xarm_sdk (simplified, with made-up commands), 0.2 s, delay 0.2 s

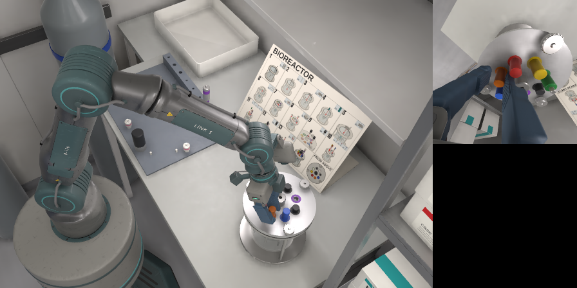R 292 -481 217, 5 -27 -96, 99 17 0, 27. Base. Camera -248 -668 1223, 50 34 -80, 56 -83 0
arm.set_servo_cartesian([291.8, -481.4, 216.7, 179.9, 15.7, 99.8])
arm.set_gripper_position(258)
base.move(0.0, 0.0, 0.0)

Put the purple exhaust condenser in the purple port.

arm.set_servo_cartesian([293.3, -481.0, 230.9, 179.7, 16.0, 99.5])
arm.set_gripper_position(316)
base.move(0.0, -0.1, 0.0)
